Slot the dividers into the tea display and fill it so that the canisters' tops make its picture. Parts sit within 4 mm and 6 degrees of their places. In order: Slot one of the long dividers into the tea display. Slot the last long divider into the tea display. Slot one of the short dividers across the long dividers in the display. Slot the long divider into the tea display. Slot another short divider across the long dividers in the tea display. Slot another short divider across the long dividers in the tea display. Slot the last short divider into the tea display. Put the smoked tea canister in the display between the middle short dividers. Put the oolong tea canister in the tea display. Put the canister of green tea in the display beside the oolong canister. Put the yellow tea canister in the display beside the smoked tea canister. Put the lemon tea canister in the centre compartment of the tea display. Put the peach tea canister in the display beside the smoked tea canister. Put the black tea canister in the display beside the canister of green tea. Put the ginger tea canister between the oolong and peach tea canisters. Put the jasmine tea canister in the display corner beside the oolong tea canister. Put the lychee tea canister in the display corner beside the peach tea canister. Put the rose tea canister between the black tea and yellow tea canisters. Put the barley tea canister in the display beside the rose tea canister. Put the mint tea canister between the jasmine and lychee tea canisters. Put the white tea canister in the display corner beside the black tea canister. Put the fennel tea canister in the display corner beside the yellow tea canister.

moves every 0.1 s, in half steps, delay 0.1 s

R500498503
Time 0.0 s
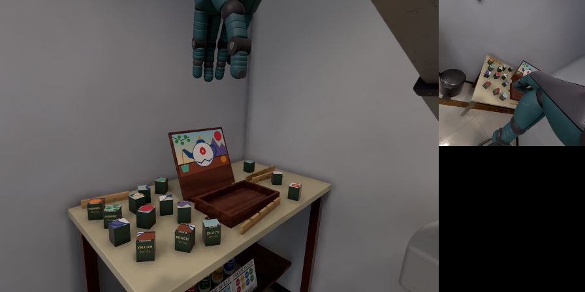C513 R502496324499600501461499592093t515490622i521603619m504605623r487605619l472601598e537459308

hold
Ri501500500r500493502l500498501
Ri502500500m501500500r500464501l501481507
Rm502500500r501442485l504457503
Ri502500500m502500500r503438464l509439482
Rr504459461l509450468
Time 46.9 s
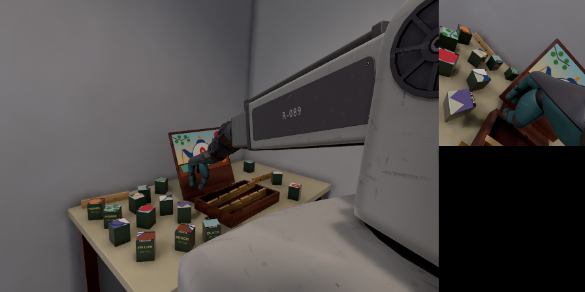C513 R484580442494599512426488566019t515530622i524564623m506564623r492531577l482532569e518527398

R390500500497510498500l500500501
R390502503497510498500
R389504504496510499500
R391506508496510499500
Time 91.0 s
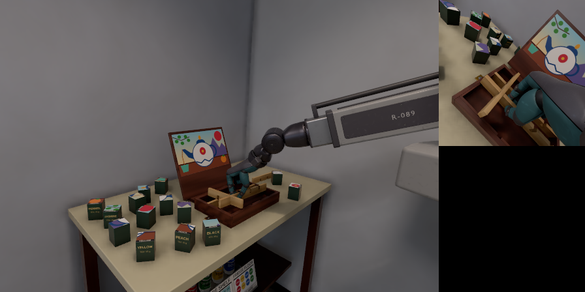C513 R520587439500600498416501554004t514538622i522558622m504555622r492528564l483531556e568529419

R500500503501500498500m500492496
hold
R499502502
hold
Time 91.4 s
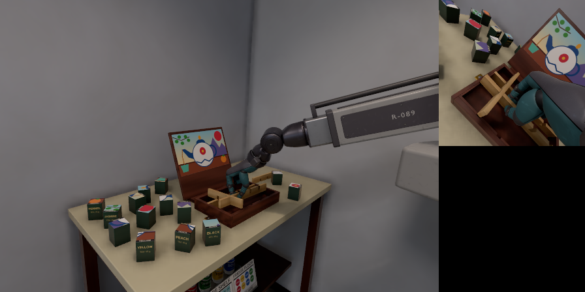C513 R520587439501600498416502555004t514538622i522558622m507555622r492528564l483531556e567529419

R502500501
R503500502501500498500
R500500503
hold
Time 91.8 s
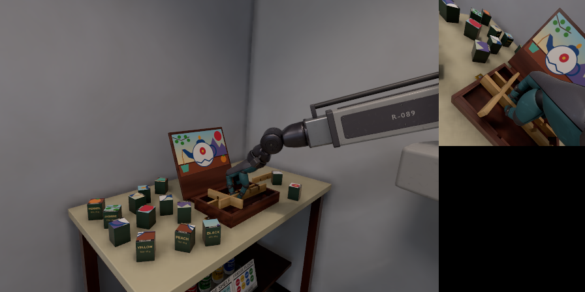C513 R520588439501600499416502555004t514538622i522558622m507555622r492528564l483531556e567529419

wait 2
Rt499519492m498492496
hold
R500498503502500501500
hold
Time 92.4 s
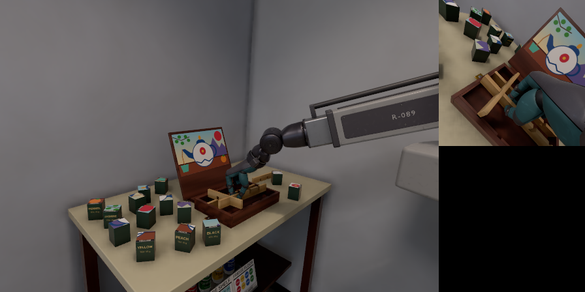C513 R520588439502600499416502555004t514538622i522558622m506555622r492528564l483531556e566529418

R499500504503502500500
R499500504
hold
R499500504502500501500
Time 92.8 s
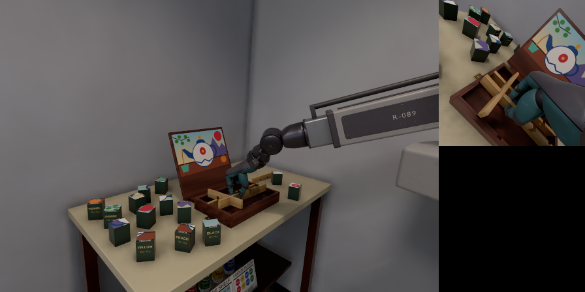C513 R520588439502600500417501556004t514537622i522558622m506555622r492528564l483531556e566530418

R500500503
hold
hold
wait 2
R500500503503498500500
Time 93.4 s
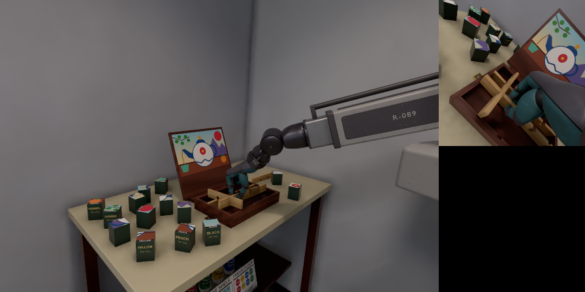C513 R520588439501600501417501556004t514537622i522558622m506555622r492528564l483531556e566530417

hold
hold
R502500504503500500500
R503500502504498501500
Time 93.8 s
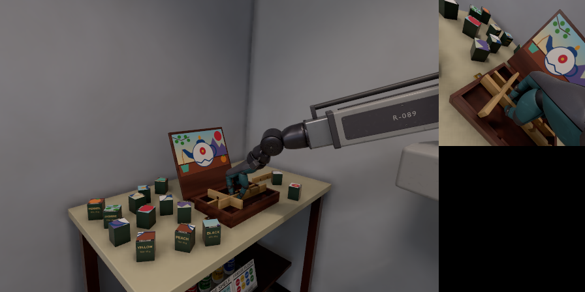C513 R520588439502600502417500556004t514537622i522558622m506555622r492528564l483531556e566530417

R502502501504498501500
R502504501504500501500
R502504501
R502504501502500501500
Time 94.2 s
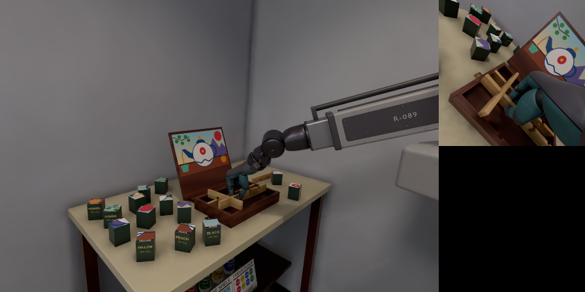C513 R520589439501600506417498555004t514538622i522558622m506555622r492528564l483531556e567531416

hold
R500500503502498501500
hold
hold
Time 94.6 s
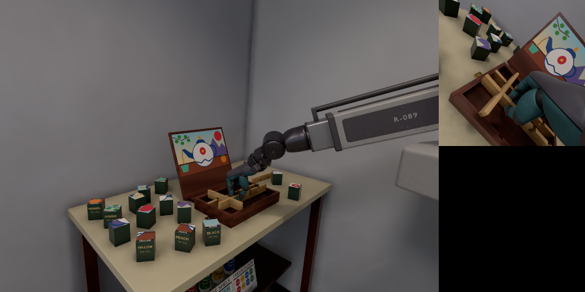C513 R520589439500600507416497555004t514538622i522558622m506555622r492528564l483531556e567531415

R500500503
R502502501
R500504500503500500500
R500508500
R502510501
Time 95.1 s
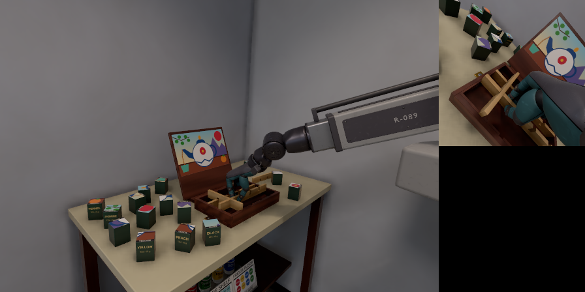C513 R520590439501600507416496555004t514538622i522558622m506555622r492528564l483531556e567532415

R502510501
R500510503
R500510503
R500510503
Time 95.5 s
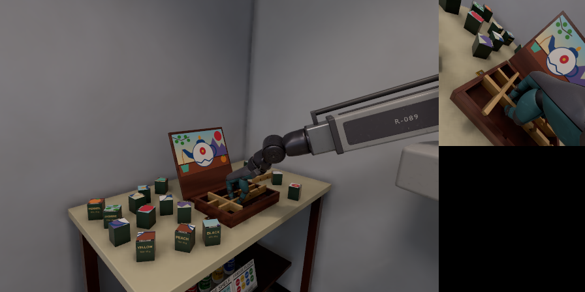C513 R520592438501600508416496555004t514538622i522558622m506555622r492528564l483531556e567534414

R502510501
R502508501
hold
R500502503
